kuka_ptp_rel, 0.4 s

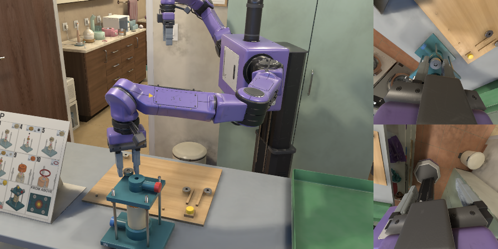R joints 160 56 57 116 89 125 -171, 360 -225 399, 0 0 -100, 0 -100 0, 94. L joints 83 63 106 68 -55 -121 -35, 559 502 183, 0 0 -100, -99 -17 0, 33. Torso joints 794. Base. Camera 552 1303 676, -17 -90 -41, -98 18 3

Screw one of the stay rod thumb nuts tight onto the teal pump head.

R: PTP_REL {A1 0.07, A2 -0.09, A3 0.01, A4 -0.14, A5 0.01, A6 0.13, A7 -0.13}
L: PTP_REL {A1 3.65, A2 0.25, A3 -5.40, A4 0.00, A5 1.11, A6 2.00, A7 47.30}
SET_torso({t1 -0.9})
